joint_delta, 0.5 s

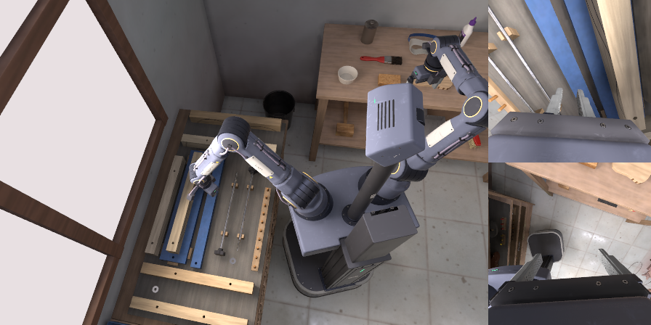R joints 9 -1 -4 98 -20 79 -10, 355 -371 400, 0 0 -100, 0 -100 0, 110. L joints 33 32 -41 104 26 37 42, 242 553 121, 4 -5 -100, 79 62 0, 28. Torso joints 595. Base. Camera -368 391 1517, 46 -1 -89, -20 -98 -9

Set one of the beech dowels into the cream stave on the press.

L470446562656448406350500 B500500500
